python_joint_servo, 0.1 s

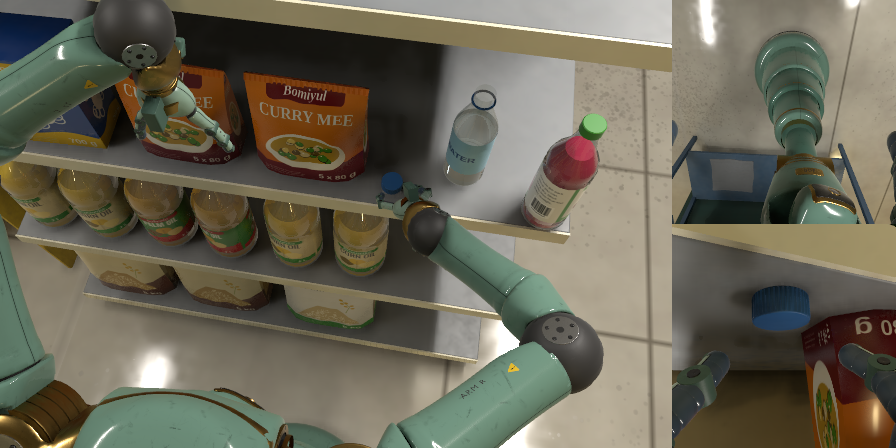R joints 92 52 -116 99 -137 25 146, 503 -165 1048, 67 31 -67, -42 91 0, 46, tips 0 -28 96, 0 28 97. L joints 127 26 -82 82 -59 115 -25, 351 70 1380, 0 0 -100, 0 -100 0, 83, tips 0 50 96, 0 -49 97. Torso joints 519. Camera 7 -177 1972, 41 10 -90, 18 -98 -3
right.servo_j([1.601, 0.910, -2.021, 1.728, -2.392, 0.441, 2.541])
right.gripper.move(0.046)
right.move_thumb(0.000, -0.028, 0.096)
right.move_index(0.000, 0.028, 0.097)
left.servo_j([2.212, 0.451, -1.439, 1.430, -1.034, 2.011, -0.431])
left.gripper.move(0.083)
left.move_thumb(0.000, 0.050, 0.096)
left.move_index(0.000, -0.049, 0.097)
torso.move(0.519)

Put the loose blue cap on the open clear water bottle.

right.servo_j([1.550, 0.844, -2.006, 1.626, -2.391, 0.404, 2.536])
right.move_thumb(0.000, -0.028, 0.097)
